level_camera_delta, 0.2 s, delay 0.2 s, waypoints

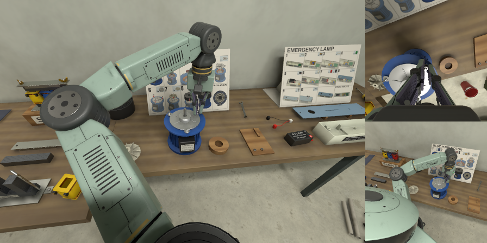R 60 363 462, 0 100 0, 98 0 -21, 6. Base. Camera 513, 0 68 73, 100 0 0

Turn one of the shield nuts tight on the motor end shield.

R500500499500479500511
